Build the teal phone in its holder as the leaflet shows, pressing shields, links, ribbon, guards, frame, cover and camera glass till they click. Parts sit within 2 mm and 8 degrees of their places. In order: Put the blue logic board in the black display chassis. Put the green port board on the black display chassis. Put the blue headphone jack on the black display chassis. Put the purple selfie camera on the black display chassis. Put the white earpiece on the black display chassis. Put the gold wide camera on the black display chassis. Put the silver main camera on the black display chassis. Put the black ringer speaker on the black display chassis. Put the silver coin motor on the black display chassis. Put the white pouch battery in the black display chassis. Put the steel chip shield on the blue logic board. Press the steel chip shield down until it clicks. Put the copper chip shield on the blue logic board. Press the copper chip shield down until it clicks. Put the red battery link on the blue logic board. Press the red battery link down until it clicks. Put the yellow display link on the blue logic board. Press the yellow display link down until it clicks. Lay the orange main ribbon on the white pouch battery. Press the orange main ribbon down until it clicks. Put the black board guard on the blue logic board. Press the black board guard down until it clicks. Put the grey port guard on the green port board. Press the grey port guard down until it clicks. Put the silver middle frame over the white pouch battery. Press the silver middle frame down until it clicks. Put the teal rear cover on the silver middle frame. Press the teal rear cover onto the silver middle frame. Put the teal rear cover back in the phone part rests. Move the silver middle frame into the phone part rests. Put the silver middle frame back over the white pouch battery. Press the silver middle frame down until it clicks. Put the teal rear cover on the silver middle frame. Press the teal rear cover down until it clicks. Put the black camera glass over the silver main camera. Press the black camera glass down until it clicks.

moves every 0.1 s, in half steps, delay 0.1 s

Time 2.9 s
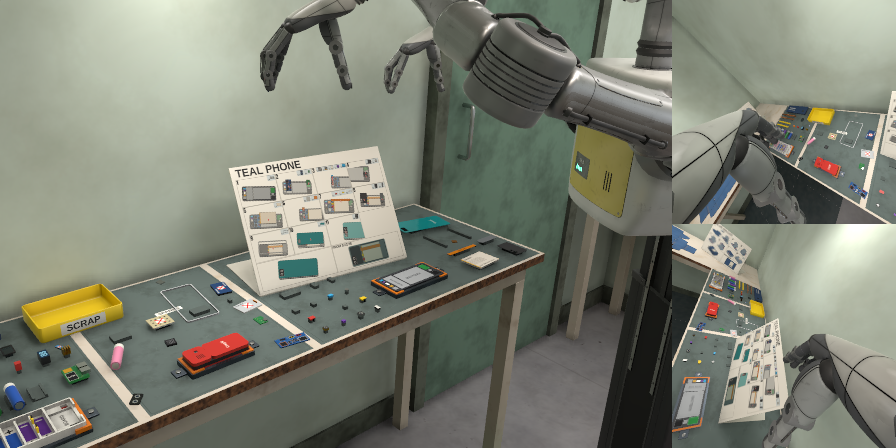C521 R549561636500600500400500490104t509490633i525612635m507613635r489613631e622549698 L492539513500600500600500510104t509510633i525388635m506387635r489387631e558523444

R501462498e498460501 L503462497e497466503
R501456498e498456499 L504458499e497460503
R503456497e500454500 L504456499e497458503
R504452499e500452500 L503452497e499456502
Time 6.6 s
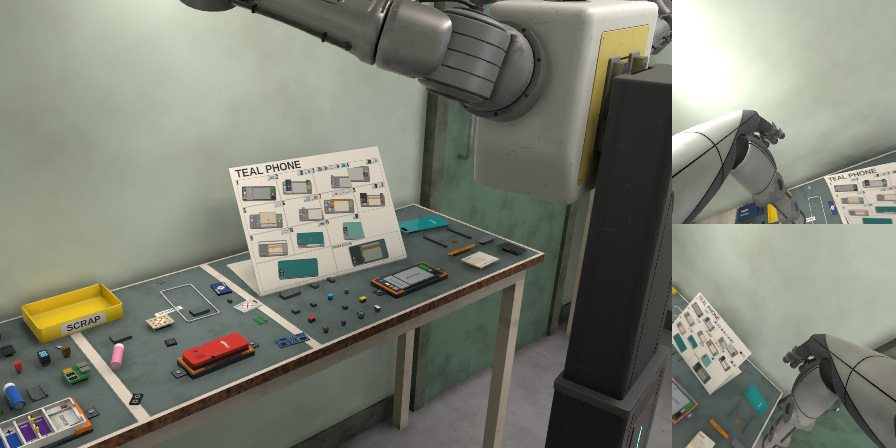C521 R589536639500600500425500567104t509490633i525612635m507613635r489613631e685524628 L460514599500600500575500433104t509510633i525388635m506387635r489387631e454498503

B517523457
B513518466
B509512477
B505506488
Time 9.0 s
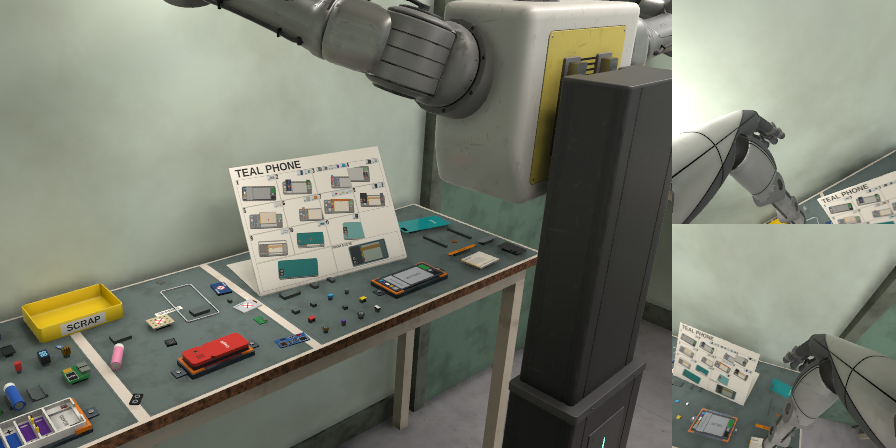C521 R581542631473591469452515586104t509490633i525612635m507613635r489613631e688524617 L462514611500600500567500426104t509510633i525388635m506387635r489387631e445498516

R451518475444542528500
R451520477437548528500
R450518482431552527500
R452518485424558525500
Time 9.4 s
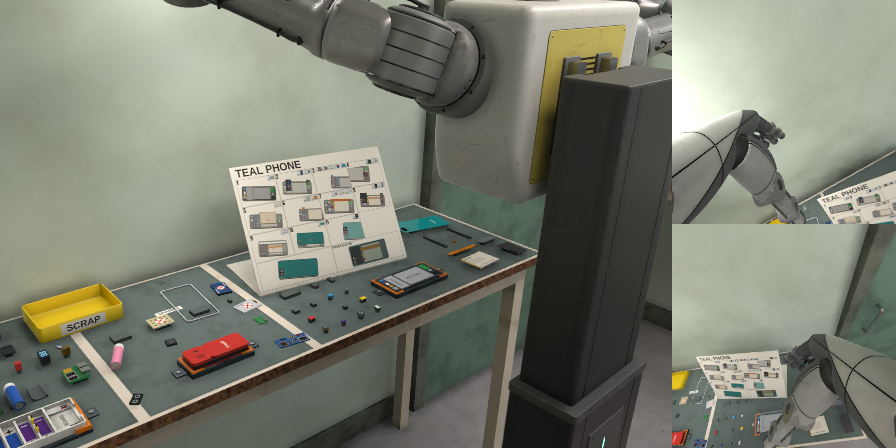C521 R569545626443564448475546585104t509490633i525612635m507613635r489613631e687525617 L461514611500600500567500426104t509510633i525388635m506387635r489387631e445498516

R454520493419562523500e496498501
R456522501412566521500
R461526510407572516500
R468532518402576513500
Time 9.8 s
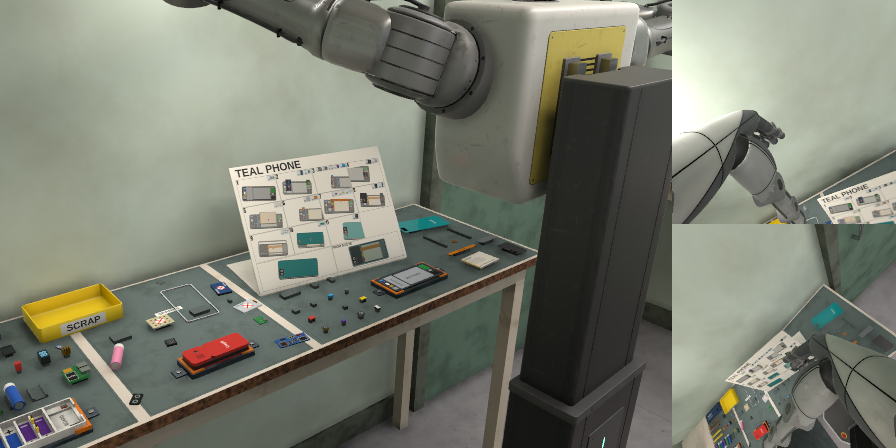C521 R559548627413522456497587549104t509490633i525612635m507613635r489613631e687526617 L462514611500600500567500426104t509510633i525388635m506387635r489387631e445498516

R477542526399578510500
R485550534395580507500
R495560539393582506500
R504572541392584504500
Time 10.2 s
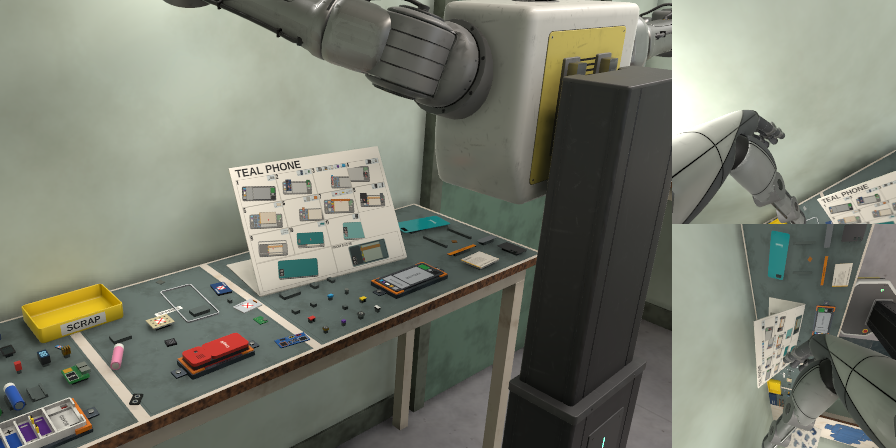C521 R554557637400499504498597476104t509490633i525612635m507613635r489613631e687527617 L462514611500600500567500426104t509510633i525388635m506387635r489387631e445498516

R516582537391586500500
R526590536391586500500
R535596531393586499500
R542600527398588500500
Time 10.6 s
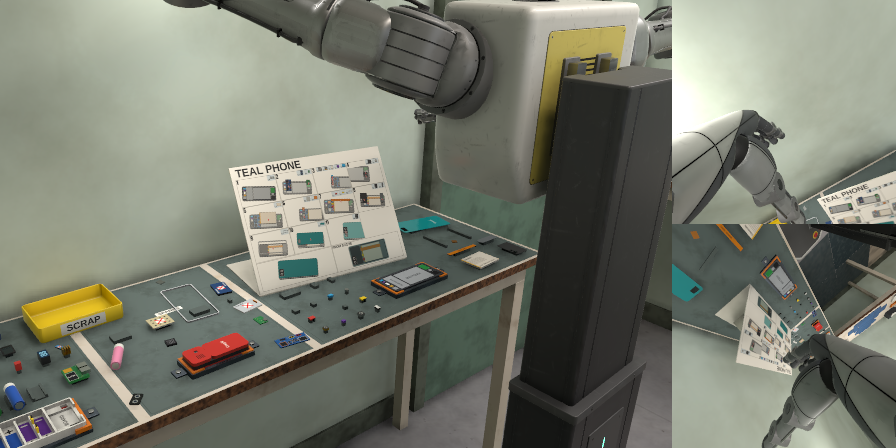C521 R560577647420523555463555425104t509490633i525612635m507613635r489613631e688527617 L461514611500600500567500426104t509510633i525388635m506387635r489387631e445498516

R550600520402588501500
R556600512406588501500
R562600506411586502500
R565596501419586502500e503510497
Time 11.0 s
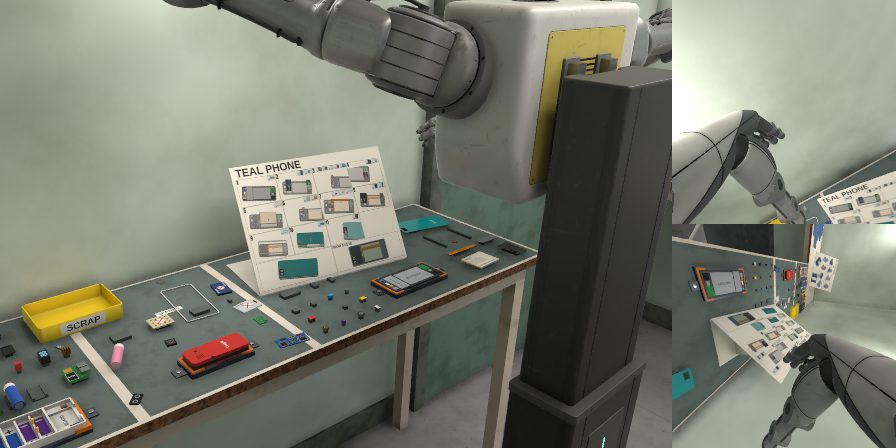C521 R572600651459565564418504443104t509490633i525612635m507613635r489613631e688528616 L461514611500600500567500426104t509510633i525388635m506387635r489387631e445498516

R568592496425584502500e500504500
R567582492432582504500e497496503
R569576492440580504500e499494502
R568570490447576504500e499494502
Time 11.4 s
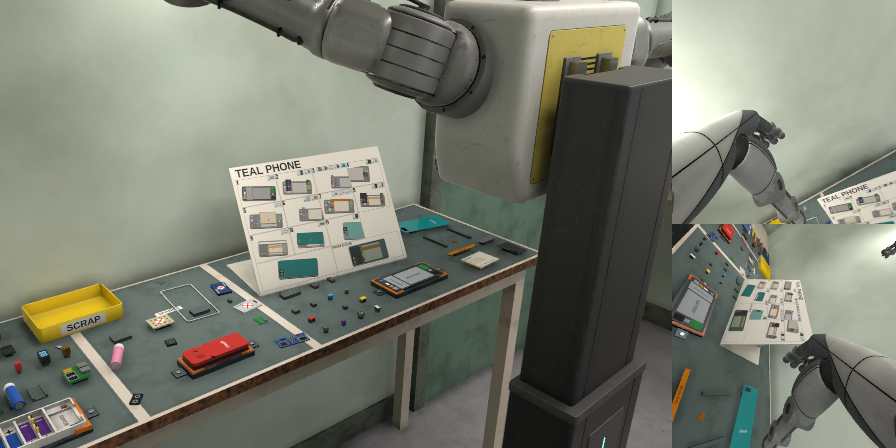C521 R587619650488591540401486502104t509490633i525612635m507613635r489613631e689529616 L462514611500600500567500426104t509510633i525388635m506387635r489387631e445498516

R567562486455570503500e502498499
R565554486461564502500e501500498
R560548486467560502500e498500501
R555542487473554502500e497498503
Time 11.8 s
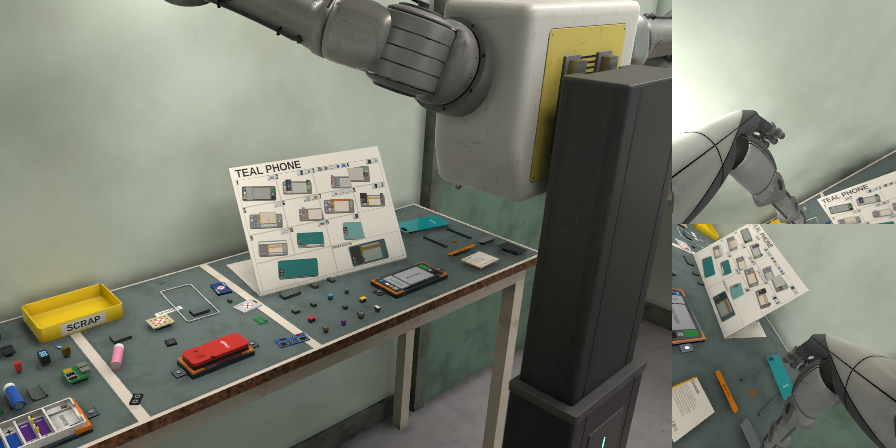C521 R601632646498599514414491550104t509490633i525612635m507613635r489613631e689528615 L462514611500600500567500426104t509510633i525388635m506387635r489387631e445498516

R545532490481544500500e501498502
R539528490485536498500e498506501
R533520490489530499500e498504501
R525512492492522500500
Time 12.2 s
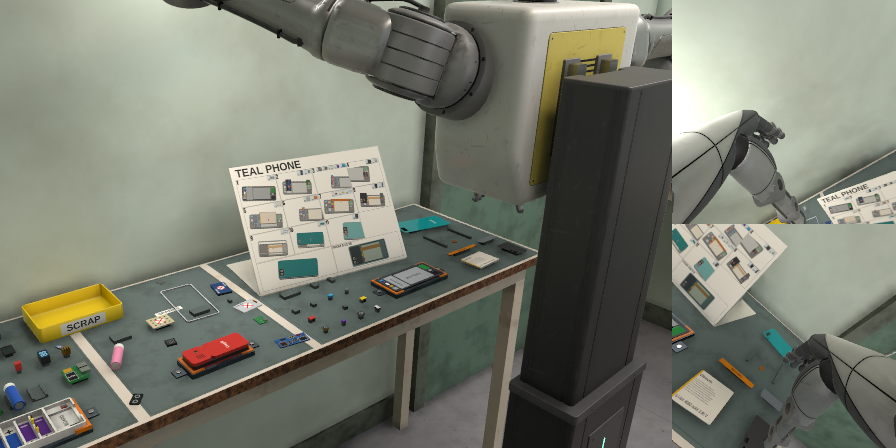C521 R609638645500600502431498573104t509490633i525612635m507613635r489613631e689528615 L462513611500600500567500426104t509510633i525388635m506387635r489387631e445498516

R515506493496512499500
R505500496
hold
R499498498500500500500
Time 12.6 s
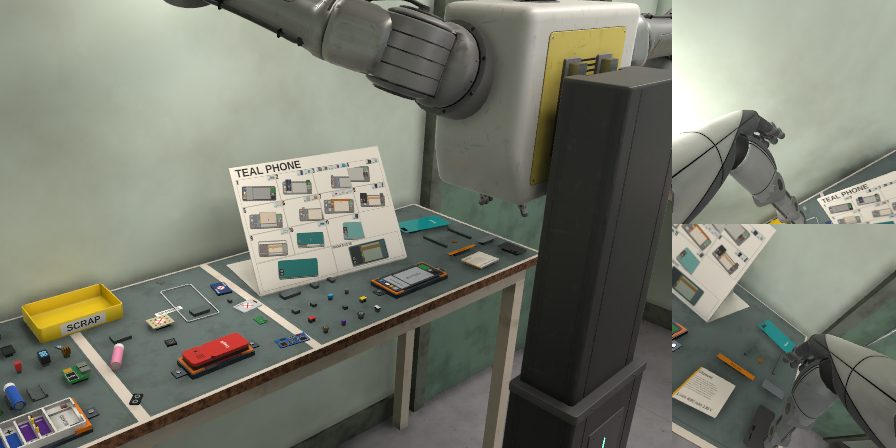C521 R611639644500600500436500576104t509490633i525612635m507613635r489613631e690528615 L461514611500600500567500426104t509510633i525388635m506387635r489387631e445498516

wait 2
R501498496
hold
Li498500500m499513500r500505501
Li495500500m498542489r499529498
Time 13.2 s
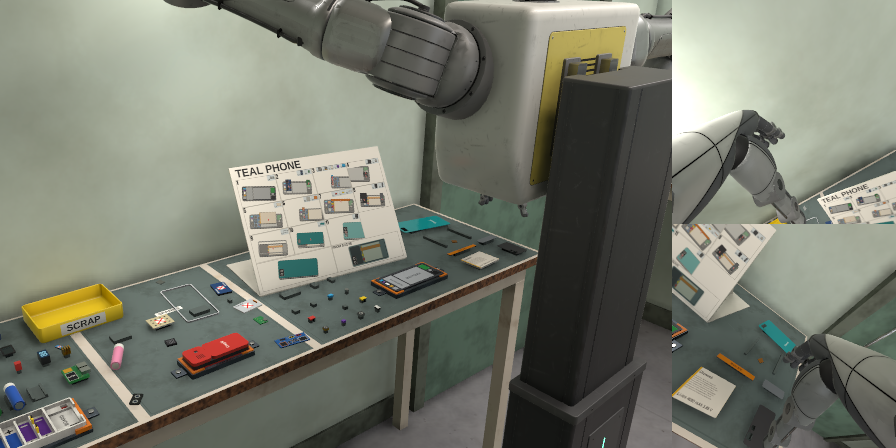C521 R611639644500600500436500576104t509490633i525612635m507613635r489613631e690528615 L462514611500600500567500426103t509510633i524387635m506395635r489390632e445498516

Li493500500m499560463r499563474
Li494500500m501549448r501562447
Li496500500m502523458r504535447
Lm501505479r503509468
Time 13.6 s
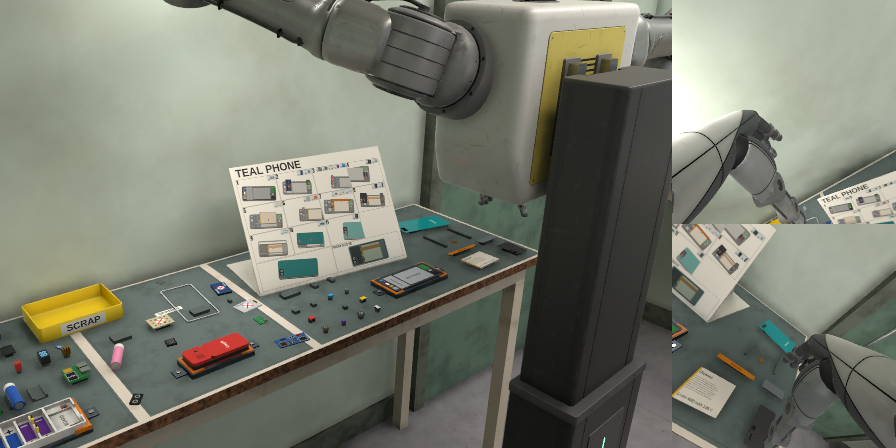C521 R611640644500600500436500576104t509490633i525612635m507613635r489613631e690528615 L462514611500600500567500426074t509510633i517388634m506452586r490456584e445498516

Lr500502491
Lr500500495
L498506494t501495501i500503501
L495526491t501492501i500506501
